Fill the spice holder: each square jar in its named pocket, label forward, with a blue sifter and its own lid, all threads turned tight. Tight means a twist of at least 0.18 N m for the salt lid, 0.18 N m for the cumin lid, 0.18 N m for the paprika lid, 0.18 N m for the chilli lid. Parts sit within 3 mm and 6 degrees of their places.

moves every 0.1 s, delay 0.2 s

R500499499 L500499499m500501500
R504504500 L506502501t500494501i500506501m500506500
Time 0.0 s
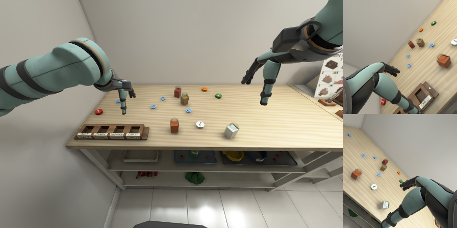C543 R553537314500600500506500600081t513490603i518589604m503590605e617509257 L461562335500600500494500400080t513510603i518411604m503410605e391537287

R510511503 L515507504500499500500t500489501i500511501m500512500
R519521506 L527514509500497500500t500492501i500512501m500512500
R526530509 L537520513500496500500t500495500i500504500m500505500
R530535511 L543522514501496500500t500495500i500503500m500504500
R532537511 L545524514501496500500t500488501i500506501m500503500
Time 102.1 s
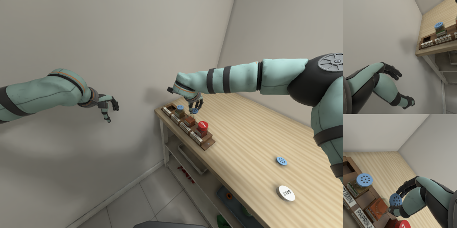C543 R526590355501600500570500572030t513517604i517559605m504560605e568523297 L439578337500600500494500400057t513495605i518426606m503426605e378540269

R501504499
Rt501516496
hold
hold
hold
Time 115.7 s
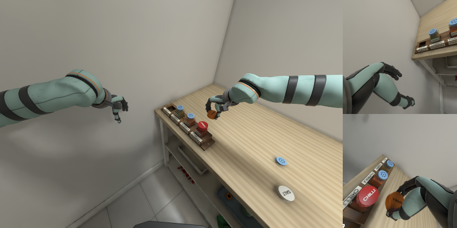C543 R547588348500600500460500592039t513509604i518561605m503561605e609523278 L449578336500600500494500400057t513495605i518426606m503426605e382542277

hold
hold
R501498499
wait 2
B500500505
B501498519
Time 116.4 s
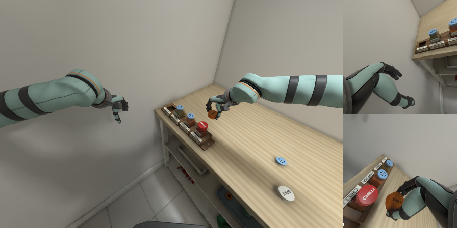C543 R547588348500600500460500592039t513509604i518561605m503561605e609523277 L449578336500600500494500400057t513495605i518426606m503426605e382542277

B502497537
R500499499 B503496548
B503496550
B502496543
B501498528
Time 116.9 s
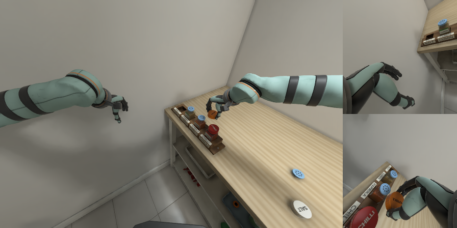C543 R547588348500600500460500592039t513509604i518561605m503561605e609523277 L449578336500600500494500400057t513495605i518426606m503426605e382542277

R501498498500500500500
hold
hold
hold
R501504499
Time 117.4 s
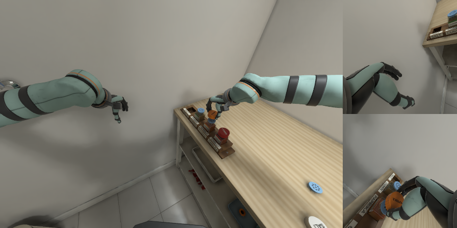C543 R547588348500600500460500592039t513509604i518561605m503561605e609523278 L449578336500600500494500400057t513495605i518426606m503426605e382542277

R501508499
R501506498
R501502498500500501500
hold
hold
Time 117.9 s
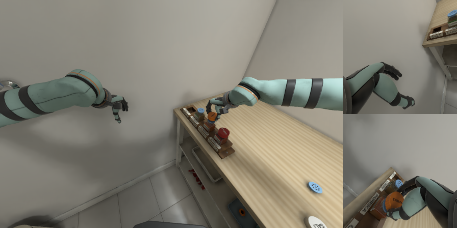C543 R548591348500600500460500592039t513509604i518561605m503561605e609525278 L449578336500600500494500400057t513495605i518426606m503426605e382542277

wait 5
R499499499
hold
hold
hold
R500499499
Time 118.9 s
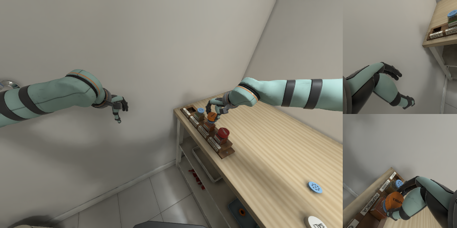C543 R547591348500600500460500592039t513509604i518561605m503561605e609525278 L449578336500600500494500400057t513495605i518426606m503426605e382542277

R500502498
R500504498
R500504498
R500503499
R500503499
R500503499
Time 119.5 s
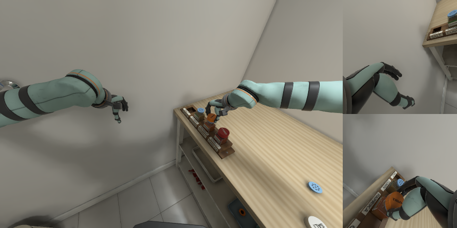C543 R547593348500600500460500592039t513509604i518561605m503561605e609526279 L449578336500600500494500400057t513495605i518426606m503426605e382542277

R500503498
R500503498
R500503499
R500503499
R500502499
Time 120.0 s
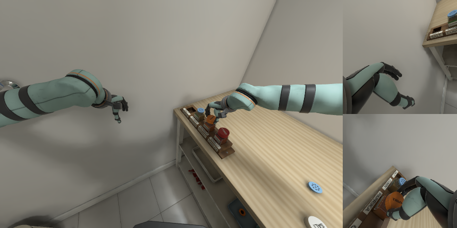C543 R547596348500600500460500592039t513509604i518561605m503561605e609527279 L449578336500600500494500400057t513495605i518426606m503426605e382542277

hold
hold
R501500499500523499500
R502500500500547500500
R502499500500555500500t502518497i499490498m500491497
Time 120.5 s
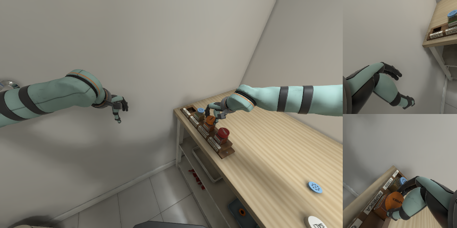C543 R547597348500600499474501597039t513509604i518561605m503561605e607527280 L449578336500600500494500400057t513495605i518426606m503426605e382542277

R502499500500556500500t502521497i499489498m500490497
R502500500500556499500t502523496i499488497
R502499499500555499500
R502499498500555499500
R502499497500555499500
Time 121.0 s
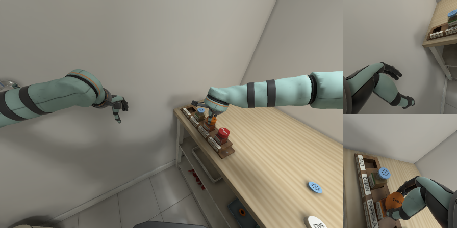C543 R549597348499600500571501570038t513509604i517560605m503560605e589524291 L449578336500600500494500400057t513495605i518426606m503426605e382542278

R502499497500555499500
R501499497500556499500
R501499497500556499500
R501500497500555500500
R500500496500555500500
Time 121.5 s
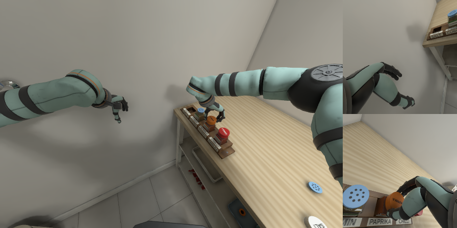C543 R550597347500600500596500472038t513509604i517560605m503560605e570529298 L449578336500600500494500400057t513495605i518426606m503426605e382542277

R500499496500555500500
R499500497500555500500
R499500497500551500500t501517498i500491498m501492498
R500499497500531500500t500506500i500497500m500497500
Rt500499500i500501500m500501500
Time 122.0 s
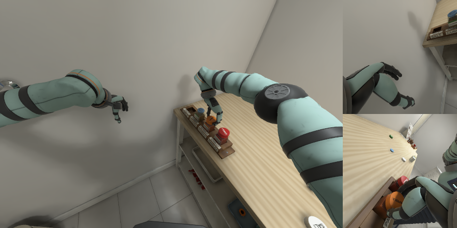C543 R549597346500600500525500403038t513509604i517560605m503560605e562540301 L449578336500600500494500400057t513495605i518426606m503426605e382542277

Rt500499500m500501500
Rt500498500i500502500m500502500
Rt500498500i500502500m500502500
Rt500495500i500507500m500507500
Ri500510500m500510500
Rt500499500i500508500
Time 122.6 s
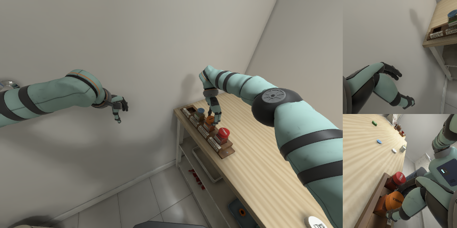C543 R549597346500600500516500401047t513506605i518565605m503565606e562541301 L449578336500600500494500400057t513495605i518426606m503426605e382542277

Rt500502500i500504500
hold
R501499497501495500500
R501499497501487500500
R502499498500470500500
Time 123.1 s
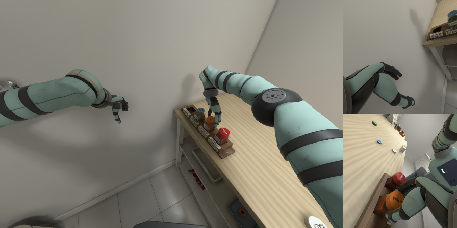C543 R549597347500600500519500402055t513505605i518572605m503573606e562541301 L449578336500600500494500400057t513495605i518426606m503426605e382542277

R502498498500454500500e503487499
R502498499500448500500
R502498500500448500500
R502499500500448500500
R501498500500448500500
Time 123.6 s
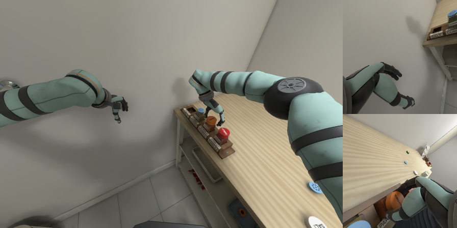C543 R550597347500600500585500448055t513505605i518572605m503573606e567532299 L449578336500600500494500400057t513495605i518426606m503426605e382542277

R500498500500448500500
R500499500500448501500e531490490
R500498499500448501500
R500498499500448501500
R499499499500448501500
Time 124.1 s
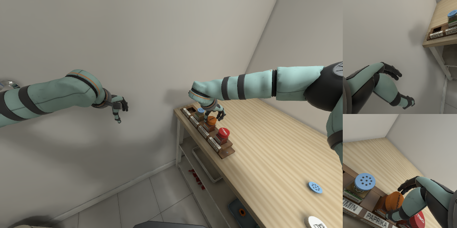C543 R549597348500600500589500546055t513505605i518572605m503573606e582524294 L449578336500600500494500400057t513495605i518426606m503426605e382542277

R499499499500448501500
R500499498500448501500
R500499498500448501500t500503500i500497500m501497500
R500499498500447501500t500505500i500495500m501495500
R501499498500451501500
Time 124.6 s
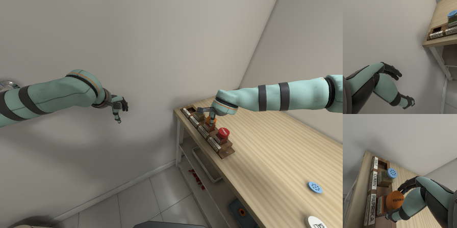C543 R548597347501600500506500600054t513506605i518572605m503573606e603525283 L449578336500600500494500400057t513495605i518426606m503426605e382542277

R501498500500471502500t499505500i500495500m500495500
R501498501500491502500t499504500i500495500m500495500
Rt500504500i500495500m500494500
Rt500499500i500495500m500494500
R501499499t500503500i500498500m500499500
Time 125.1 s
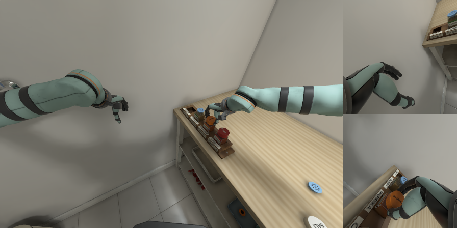C543 R548597347500600500460500591042t513511605i518565605m504565606e609527279 L449578336500600500494500400057t513495605i518426606m503426605e382542277

Rt501512499i500494499m500497499
Rt501521496i500490498m500496498
Rt501522496i500488498m500493498
R500499499500504500500t501522495i499486497m500491498
R500499499500524500500
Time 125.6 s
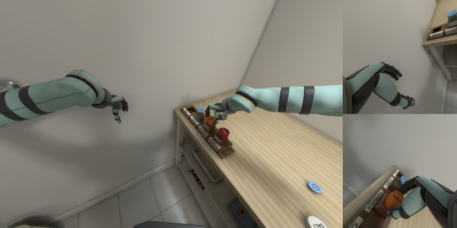C543 R548597347500600500460500592039t513513605i518563605m504565605e609527279 L449578336500600500494500400057t513495605i518426606m503426605e382542277

R501500499500544499500
R501499500500553499500
R501499500500556500500
R501499500500556500500
R501499499500556499500
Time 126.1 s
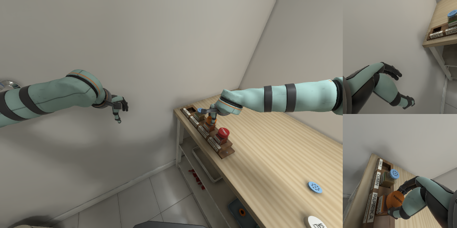C543 R548597348499600499536501593039t513513604i518563605m503564606e598524287 L449578336500600500494500400057t513495605i518426606m503426605e382542278

R501499498500555498500
R501499498500555499500
R501499498500556499500
R501499498500555499500
R501499498500554500500
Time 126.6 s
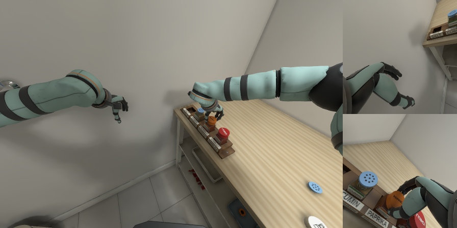C543 R549597348499600500599501513039t513513604i517563605m503564606e576526296 L449578336500600500494500400057t513495605i518426606m503426605e382542277

R501499497500554500500
R501499497500554500500
R501499497500554500500
R501499498500554500500
R500499498500550500500t501516497i500489498m500493498
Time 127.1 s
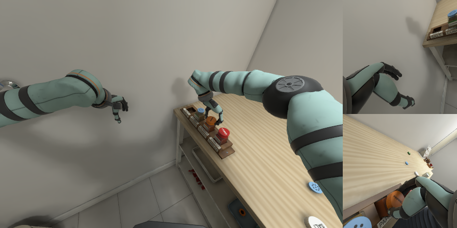C543 R549597347500600500560500420039t512513604i517563605m503564606e562536300 L449578336500600500494500400057t513495605i518426606m503426605e382542277

R501499498500530500500t500505500i500496500m500498500
Rt500499500i500501500m500501500
Rt500499500m500501500
Rt500499500i499502500m500502500
Rt500498500i500502500m500502500
